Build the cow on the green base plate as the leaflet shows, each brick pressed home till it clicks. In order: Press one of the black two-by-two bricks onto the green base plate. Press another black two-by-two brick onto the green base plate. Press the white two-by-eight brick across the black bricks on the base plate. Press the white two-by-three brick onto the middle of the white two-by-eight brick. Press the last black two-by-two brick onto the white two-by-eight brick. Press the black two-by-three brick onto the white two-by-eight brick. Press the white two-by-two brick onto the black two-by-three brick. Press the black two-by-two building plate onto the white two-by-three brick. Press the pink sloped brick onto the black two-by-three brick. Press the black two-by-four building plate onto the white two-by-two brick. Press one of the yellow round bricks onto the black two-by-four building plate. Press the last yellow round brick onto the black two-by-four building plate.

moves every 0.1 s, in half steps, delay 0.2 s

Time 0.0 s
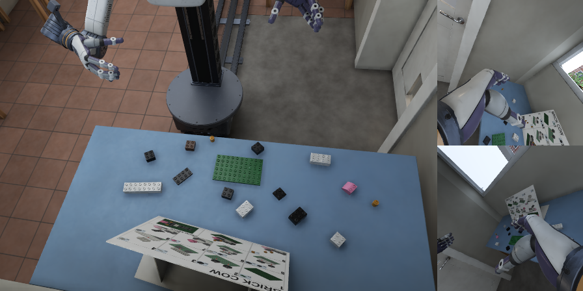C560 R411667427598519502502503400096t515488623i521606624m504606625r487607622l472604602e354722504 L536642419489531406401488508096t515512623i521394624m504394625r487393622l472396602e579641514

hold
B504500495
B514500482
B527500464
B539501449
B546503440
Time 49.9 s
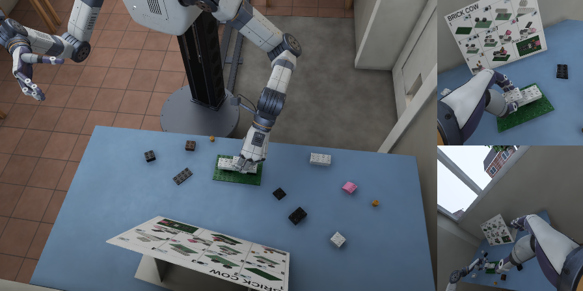C560 R364667411593519470469503405096t515488623i521606624m504606625r487607622l472604602e335722501 L497737371465594496517511598025t515474624i523433625m505433625r490457556l478458551e541718472

L500524500504500499500
hold
hold
L500512500t501485496i499507498m500507498
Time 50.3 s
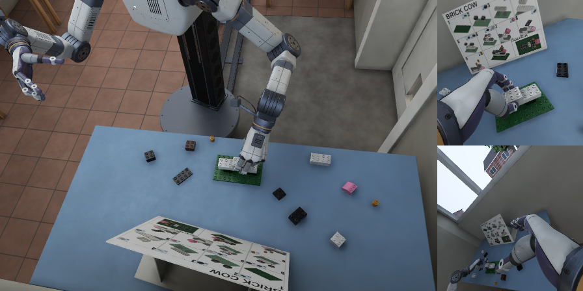C560 R364667411593519470469503405096t515488623i521606624m504606625r487607622l472604602e335722501 L496738371465594497518510598025t516473624i523433625m505433625r490457556l478458551e540719472

L500502500t500499500i500501500m500501500
L500500500t500502500i500498500m500498500
L500500500t500504500i500496500m500496500
Lt500507500i500493500m500492500r500501502l500501501
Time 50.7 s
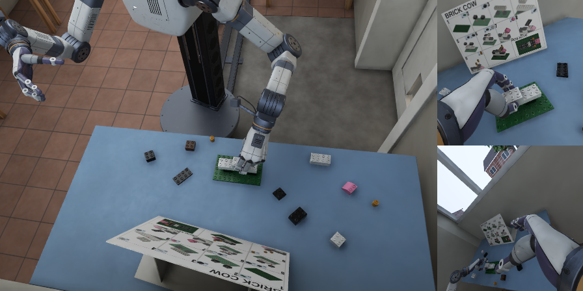C560 R364668410593519470469503405096t515488623i521606624m504606625r487607622l472604602e335722501 L496738371465594498518509598028t516475624i523432625m506432625r490457556l478458551e541718471

L500498500t500507500i500494500r500504504l501503503
Lt499504500r500501505l501502505
Lm501499500r500501503
Lr500499504l500500502
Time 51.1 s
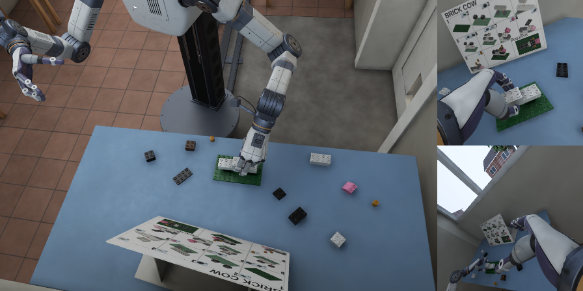C560 R364667410593519470469503405096t515488623i521606624m504606625r487607622l472604602e335722501 L496738371465594498518509598042t516482624i523425625m506425625r490459558l478461553e541718471

Lr500500503l500500502
L500496500t500505500i500495500m500495500r500499503
L498480501r500500502l501500502
L492460501r500500502
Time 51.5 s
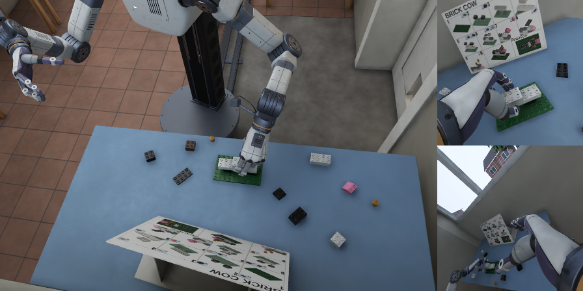C560 R364667410593519470469503405096t515488623i521606624m504606625r487607622l472604602e335722501 L496738371465594498518509598043t515483624i523424625m507424625r490459563l478461557e541718471

L466448507500494500500m500498500l500500502
L437452514500488500500r500501501
L412476520501484497500l500500501
L397498520501480497500r500501501
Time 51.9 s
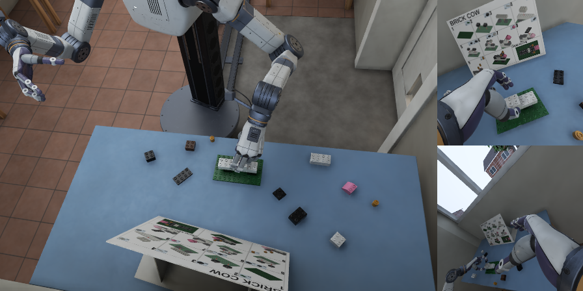C560 R364667410593520470469503405096t515488623i521606624m504606625r487607622l472604602e335722501 L492729372465594497514509599053t515487624i523419625m506419625r490459565l479461559e542717469

L394510522500478500500
L394512522500480500500
L394512522499480498500
L394512522499480498500
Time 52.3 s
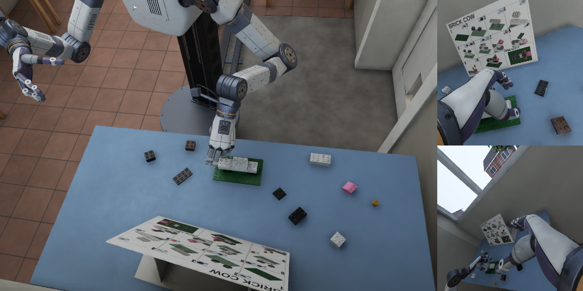C560 R364668410593520470469503405096t515488623i521606624m504606625r487607622l472604602e335722501 L471728376467594492500508600053t515487624i523419625m506419625r490460566l479461559e536721463

L395512521502480499500
L395512521502478499500
L395512521499478498500
L394512522499480498500
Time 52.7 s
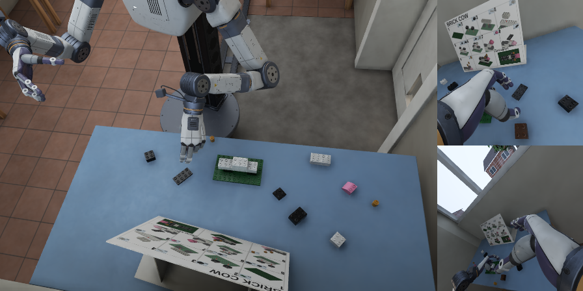C560 R364667410593520470469503405096t515488623i521606624m504606625r487607622l472604602e335722501 L448731381470595488485508599053t515487624i523419625m506419625r490460566l479461559e520730454

L394512522501480497500
L400512522501482497500
L427520515499486498500
L457526510500492500500
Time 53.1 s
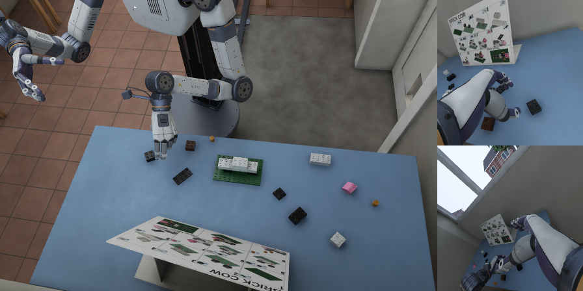C560 R364667410593520470469503405096t515488623i521606624m504606625r487607622l472604602e335722501 L425733386474595483470509595053t515487624i523419625m506419625r490460566l479461559e495737449

L480518504
hold
L500500500
hold
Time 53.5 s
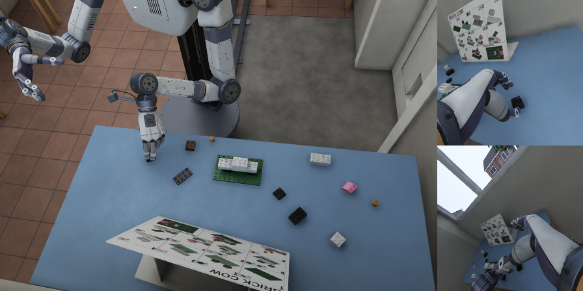C560 R364667410593520470469503405096t515488623i521606624m504606625r487607622l472604602e335722501 L417737388475595482465509593053t515487624i523419625m506419625r490460566l479461559e484739450

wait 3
L500520500t500494500i500505500m500505500e512500505
L500540500e521502512
L501548502i500505500m500505500
L499546503t500496500i500505500m500505500
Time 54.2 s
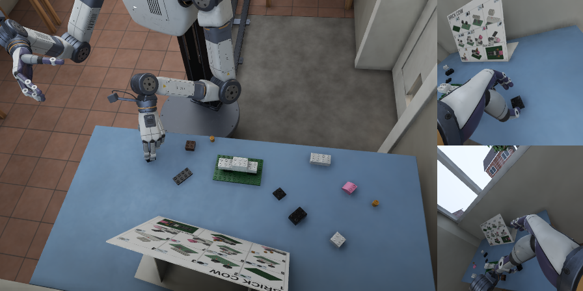C560 R364667410593519470469503405096t515488623i521606624m504606625r487607622l472604602e335722501 L417738388475595482465509593051t515486624i523420625m506420625r490460566l479461559e485739450

L499530503i500505500m500505500
L500514500t500497500i500505500m500505500
L500504500t500497500i500505500m500505500
Lt500497500i500505500m500505500
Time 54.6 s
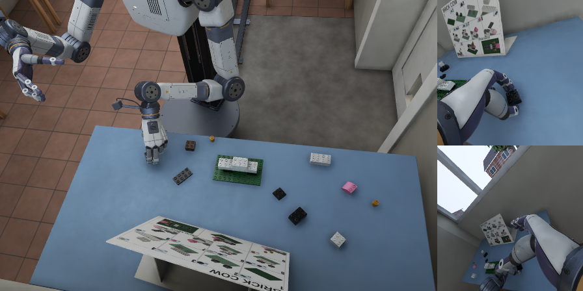C560 R364668410593519470469503405096t515488623i521606624m504606625r487607622l472604602e335722501 L417747388475595482465509593038t515480624i523427625m506427625r490460566l479461559e489740454

Lt500497500i500505500m500505500
L500500500t500497500i500505500m500505500
Lt500501500i501500500m500505500
Lt501490498i500505498m500504498r500500499l500500499
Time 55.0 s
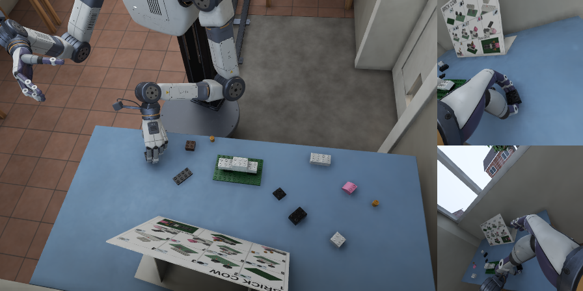C560 R364667410593519470469503405096t515488623i521606624m504606625r487607622l472604602e335722501 L417748388475595482465509593030t515478624i523433626m506433625r490460566l479461559e489740454

Lt502478494i499510496m499508496r500500497l501500497
Lt503469490i498514495m499511494
L500498500r500500497l501499497
L500480500i498514496m500512495r500500497l501500498
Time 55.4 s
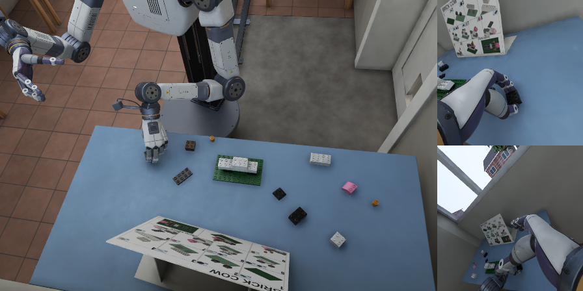C560 R364667410593519470469503405096t515488623i521606624m504606625r487607622l472604602e335722501 L417748388475595482465509593027t515477624i524435625m506435625r490460565l479461558e489740454

L506456498500502500500r500500497l500500498
L529440493500506500500r500500497l500500498
L559438487500510500500e544486473
L587456483500514500500r500499497l500499498e579480485
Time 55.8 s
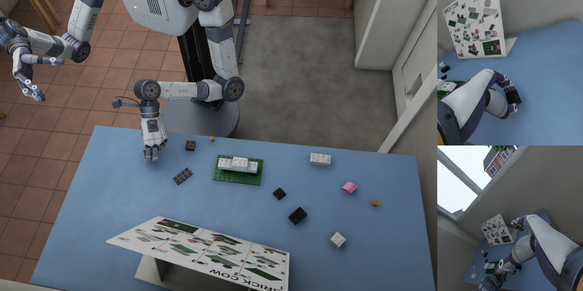C560 R364667410593519470469503405096t515488623i521606624m504606625r487607622l472604602e335722501 L417743388474595482466509594026t515476624i524435625m507435624r490460561l479461555e488739453

L600478478500516500500e602478503
L604486477500516500500e608472516
L605486479500516500500r500499498l500499499e610464523
L605488479500518500500
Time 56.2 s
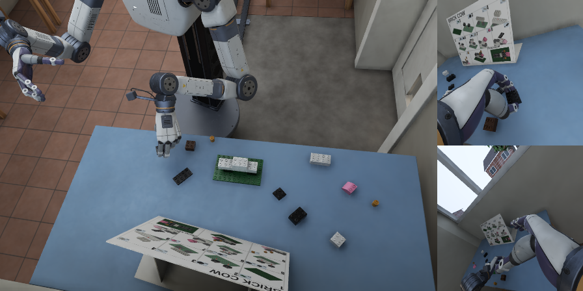C560 R364667410593519470469503405096t515488623i521606624m504606625r487607622l472604602e335722501 L434734384473595484475509596026t515476624i524435625m507435624r490459558l479460553e503736450

L606488478500518500500
L606486476500516500500r499499499l500499499
L606486476500516500500
L604488477500516500500
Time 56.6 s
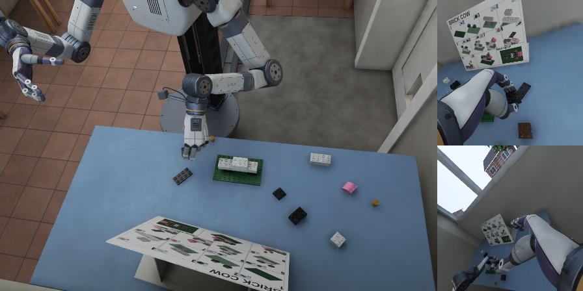C560 R364667410593519470469503405096t515488623i521606624m504606625r487607622l472604602e335722501 L456731379471595488487508599026t515476624i524435625m507435624r490458556l478459552e525727456

L602488478498516501500
L604486477498516501500
L606488478500516500500
L606488478500516500500
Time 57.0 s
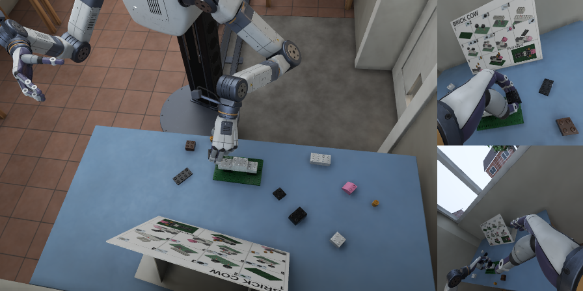C560 R364667410593519470469503405096t515488623i521606624m504606625r487607622l472604602e335722501 L479729374470595492499509600026t515476624i524435625m507435624r490458556l478458551e540717464

L600490478500516500500
L575502484499512498500
L545516490499508498500
L520514496
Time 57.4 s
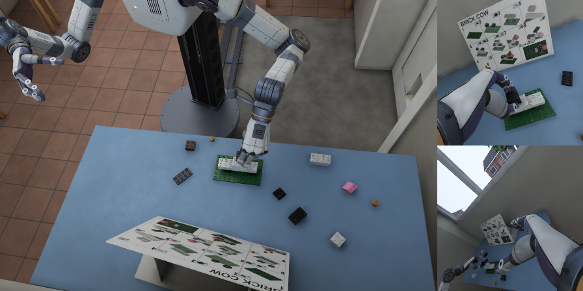C560 R364667410593519470469503405096t515488623i521606624m504606625r487607622l472604602e335722501 L501726370469595495511509599026t515476624i524435625m507435624r490458556l478458551e547710469

hold
hold
hold
L500502500
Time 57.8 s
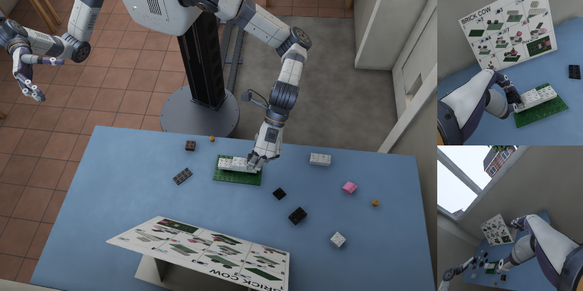C560 R364668410593519470469503405096t515488623i521606624m504606625r487607622l472604602e335722501 L507728368469595496515509598026t515476624i524435625m507435624r490458556l478458551e548710470

hold
hold
hold
L500506500503502503500
L502514499506504506500
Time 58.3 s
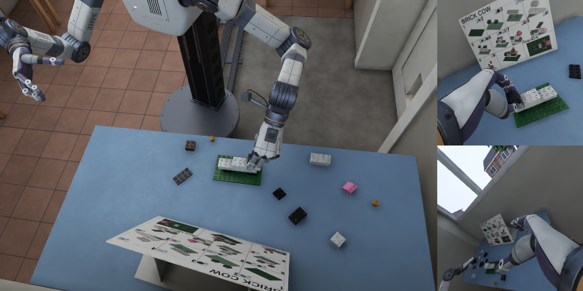C560 R364667410593519470469503405096t515488623i521606624m504606625r487607622l472604602e335722501 L507729368469595496515509598026t515476624i524435625m507435624r490458556l478458551e548710470

L502522499506502504500
L502528499
L500524500
L498516501
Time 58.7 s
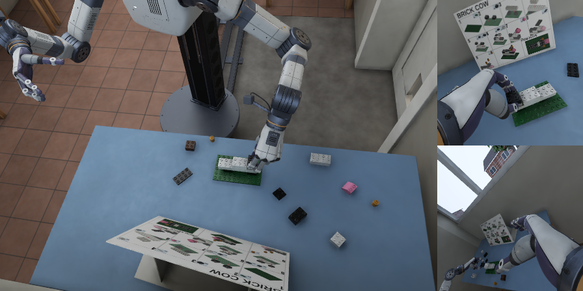C560 R364668410593520470469503405096t515488623i521606624m504606625r487607622l472604602e335722501 L507732369466594500516506598026t515476624i524435625m507435624r490458556l478458551e547710469

L498510501
L498508501
hold
L500502500
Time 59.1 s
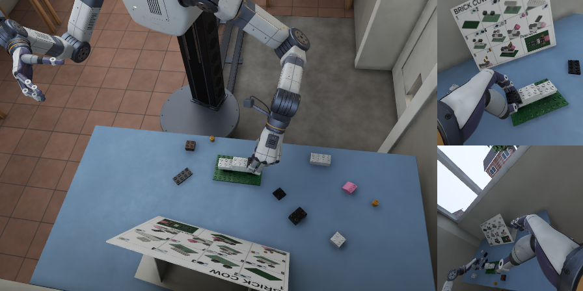C560 R364667410593519470469503405096t515488623i521606624m504606625r487607622l472604602e335722501 L507735369466594500516506598026t515476624i524435625m507435624r490458556l478458551e547711470

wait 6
L498498501
hold
hold
hold
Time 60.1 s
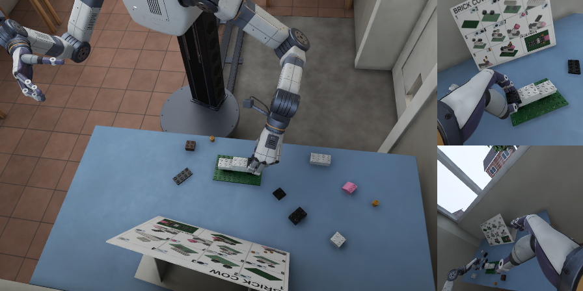C560 R364667410593519470469503405096t515488623i521606624m504606625r487607622l472604602e335722501 L507736369466594500516506598026t515476624i524435625m507435624r490458556l478458551e546712470

L500504500
L500508500501500502500
L500514500
L500518500
L500524500
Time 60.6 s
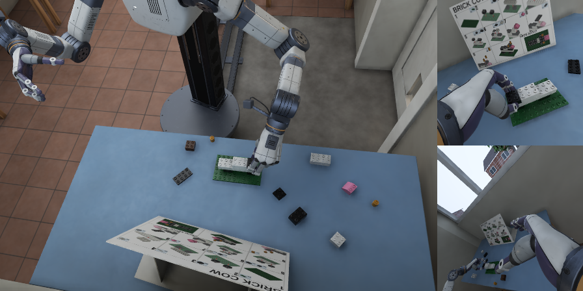C560 R364667410593519470469503405096t515488623i521606624m504606625r487607622l472604602e335722501 L507737369466594500516506599026t515476624i524435625m507435624r490458556l478458551e546712470

L500530500
L500526500
hold
hold
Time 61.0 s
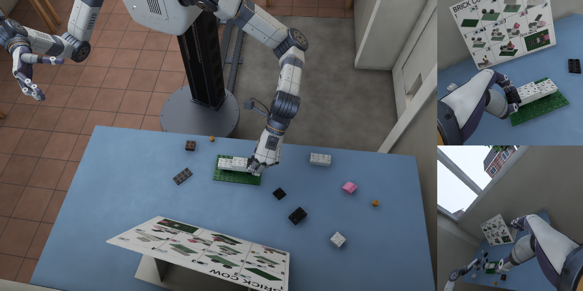C560 R364667411593519470469503405096t515488623i521606624m504606625r487607622l472604602e335722501 L507738369465594499516507598025t516476624i524435625m507435624r490458556l478458551e546713471

L500512500t501478494i498511497m499509497r500499500
L500502500t500492498i499504499m500503499r500499500
L500500500t500501500i500499500m500499500r500501500
Lt500503500i500497500m500497500r500501500
L500500500t500504500i500495500m500495500
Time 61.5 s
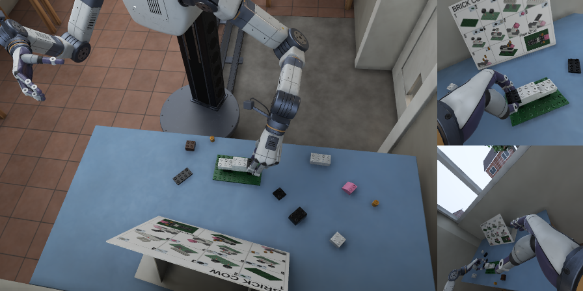C560 R364668410593519470469503405096t515488623i521606624m504606625r487607622l472604602e335722501 L507737369466594500516506598026t516476624i524435625m507435624r490457556l478458551e546712470

Lt500507500i500490500m500491500r500501504l500502503
L499498498t500504501i500492500m500493501l500501503
Li500496500r500501507l501502505
Ll501501503
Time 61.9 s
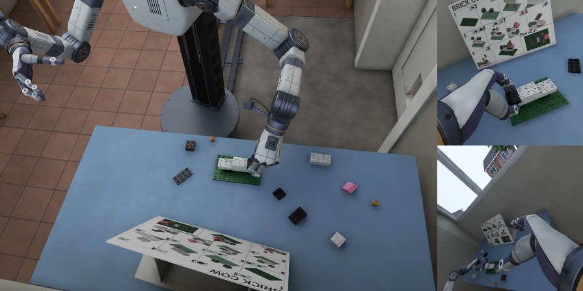C560 R364667410593519470469503405096t515488623i521606624m504606625r487607622l472604602e335722501 L507738369466594500516506599037t516481624i524429625m507429624r490459557l478458551e546712470

Lt499499500r500500504
L500496500t499504500i500495500m499494500r500500502l500500502
L500478500i500494500r500500502
L503460497500498500500t500504500r500500502l500500502
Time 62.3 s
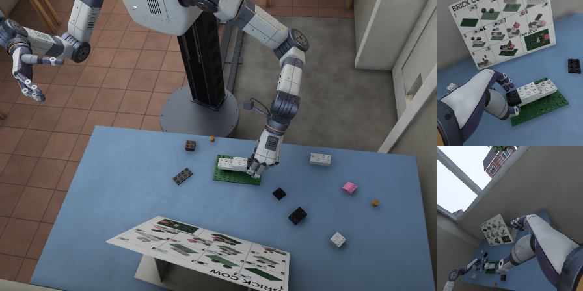C560 R364667410593519470469503405096t515488623i521606624m504606625r487607622l472604602e335722501 L507737369466594500516506599043t515483625i524424625m507425625r490460564l478460556e546712470

L517450482500488500500
L532454462500476500500l501500501
L543476450499468498500
L547500445497464499500l500500501
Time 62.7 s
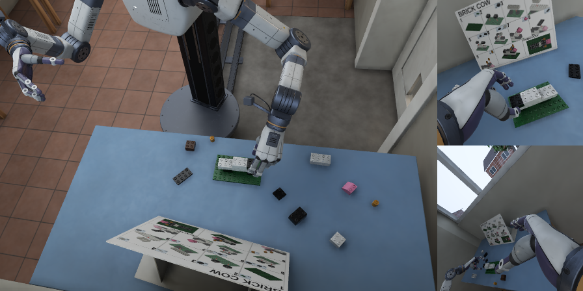C560 R364667410593519470469503405096t515488623i521606624m504606625r487607622l472604602e335722501 L508730367466594499513506599053t515487625i524419625m506419625r490460566l478460558e547710468

L549512442498464501500
L551514442498464501500
L551514442497462499500
L549514442497462499500
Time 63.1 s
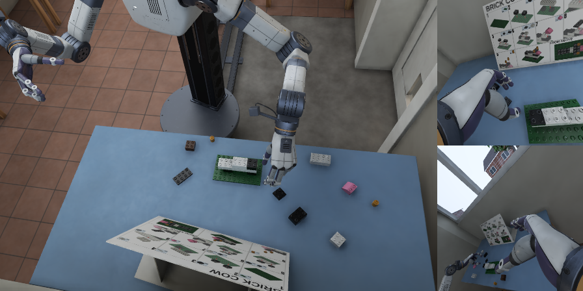C560 R364667410593519470469503405096t515488623i521606624m504606625r487607622l472604602e335722501 L518728355467594490488506599054t515487625i524419625m506419625r490460566l478460559e547709462

L549514442497462499500
L549514442497462499500
L549514442497462499500e488492456
L545516445499464498500e485492454
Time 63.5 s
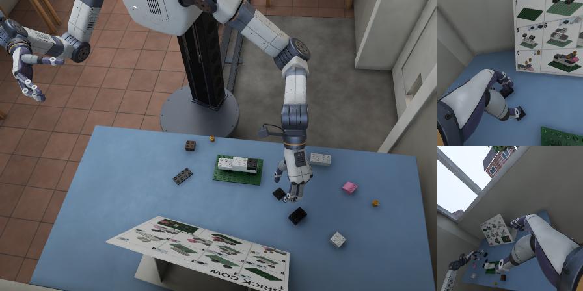C560 R364667410593520470469503405096t515488623i521606624m504606625r487607622l472604602e335722501 L528731342471594480461508592054t515487625i524419625m506419625r490460566l478460559e544709454

L535522459499474498500
L521526474499484498500
L509520489500492500500
hold
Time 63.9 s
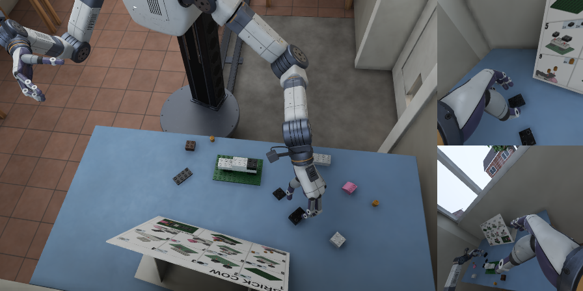C560 R364668410593520470469503405096t515488623i521606624m504606625r487607622l472604602e335722501 L538734331477594474440508580054t515487625i524419625m506419625r490460566l478460559e541708445

hold
hold
hold
L500522500t500495500i500505500m500505500
L498544501
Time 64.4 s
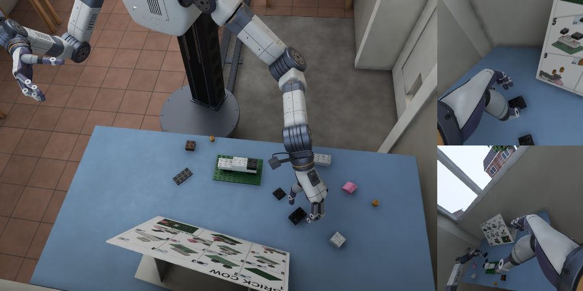C560 R364667410593519470469503405096t515488623i521606624m504606625r487607622l472604602e335722501 L539737329478594473438508578054t515487625i524419625m506419625r490460566l478460559e540708444

L497552499i500505500m500505500
L497548499t500496500i500505500m500505500
L500532500t500496500i500505500m500505500
L500516500t500496500i500505500m500505500
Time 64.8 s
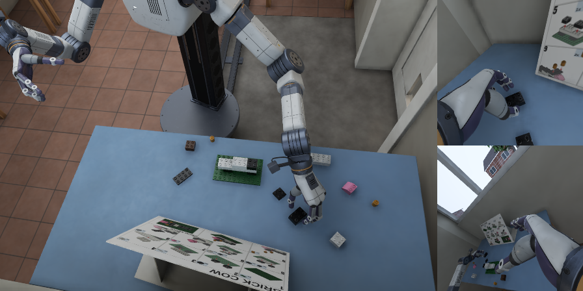C560 R364667410593519470469503405096t515488623i521606624m504606625r487607622l472604602e335722501 L539744329478594473438508578045t515483625i524423625m506424625r490460566l478460559e538711445

Lt500495500i500505500m500505500
Lt500495500i500505500m500505500
Lt500495500i500505500m500505500
Lt500498500i500505500m500505500
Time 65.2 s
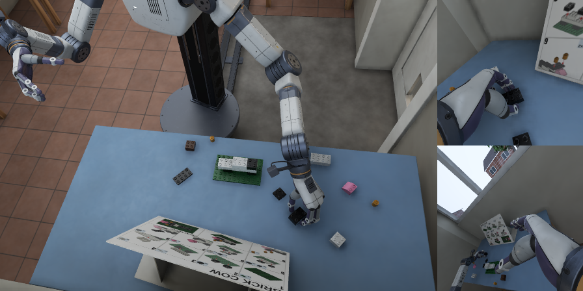C560 R364667410593519470469503405096t515488623i521606624m504606625r487607622l472604602e335722501 L539749329478594473438508578034t515478625i524430625m506430625r490460566l478460559e537713445

Lt500493498i499503499m500502499
Lt501481495i499507498m500506497r500500497l501500498
Lt503470490i498511496m500511495
Lt503470489i498514495m500513494r500500497l501500497
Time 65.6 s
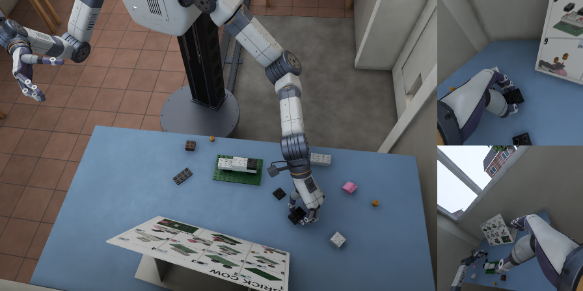C560 R364667410593519470469503405096t515488623i521606624m504606625r487607622l472604602e335722501 L539748329478594473438508578028t515476625i524433625m506433625r490460566l478460559e537712445

L500496500i498515495m499515494r500500497
L497478503t503471490l501500498
L490460507500504500500r500500497l500500498
L466452526500516500500r500500497l500500498
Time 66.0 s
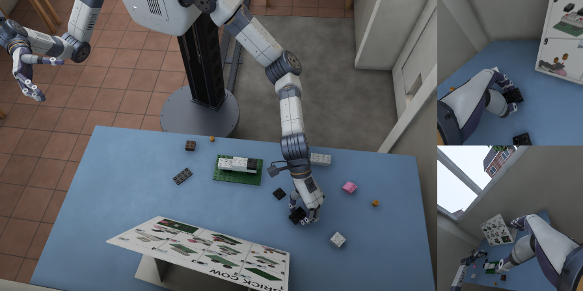C560 R364668410593519470469503405096t515488623i521606624m504606625r487607622l472604602e335722501 L539748329478594473438508578026t515474624i523433625m506433625r490460562l479460556e537712445

L441454546500526500500
L425460560500534500500r500499497l500499498e528494548
L418468564500538500500e525494546
L418472564501538502500e520494542
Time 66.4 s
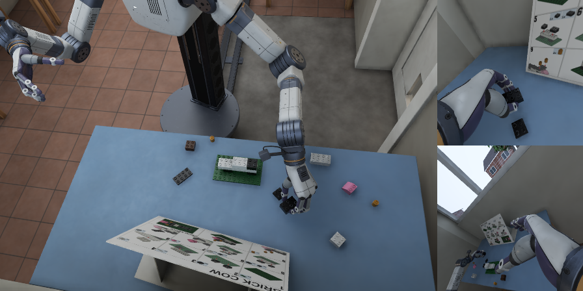C560 R364667410593519470469503405096t515488623i521606624m504606625r487607622l472604602e335722501 L530738336475594475448509585026t515474624i523433625m505433625r490460559l479460554e540711449

L416472565501538502500r500499499l500499498
L416472565501538502500
L418472564501538502500
L418472564503540501500r499499499
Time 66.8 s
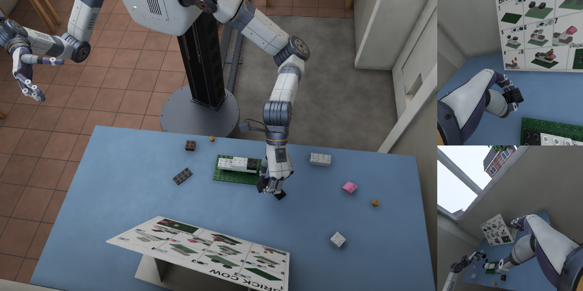C560 R364667410593519470469503405096t515488623i521606624m504606625r487607622l472604602e335722501 L512732351470594483473509596026t515474624i523433625m505433625r490459557l478459552e545710458

L416474565503540501500
L417476562501538502500
L420484559501536502500
L446510541500526500500e505496509
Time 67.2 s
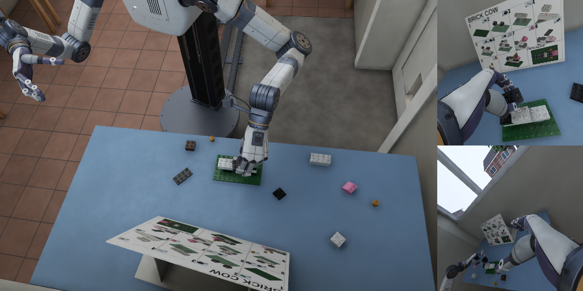C560 R364668410593519470469503405096t515488623i521606624m504606625r487607622l472604602e335722501 L495726365466594492501509600026t515474624i523433625m505433625r490458556l478458551e547709463

L471532522500514500500
L490526507
L499510503
hold
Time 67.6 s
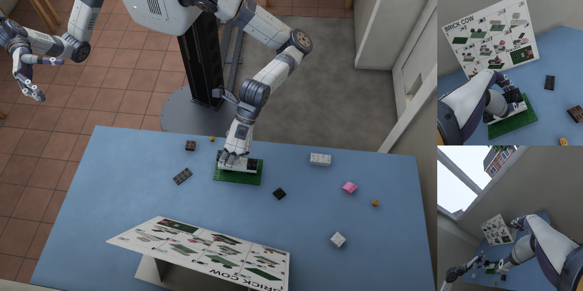C560 R364668410593519470469503405096t515488623i521606624m504606625r487607622l472604602e335722501 L485728373465594498517509598026t515474624i523433625m505433625r490458556l478458551e548709465

hold
hold
L500520500503502501500
L499536503504502501500
L501534502
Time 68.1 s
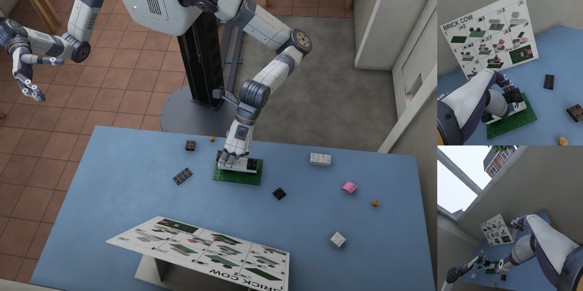C560 R364667410593519470469503405096t515488623i521606624m504606625r487607622l472604602e335722501 L485729373465594498517509598026t515474624i523433625m505433625r490458556l478458551e547709466

L502518499
L502510499
L500508500
hold
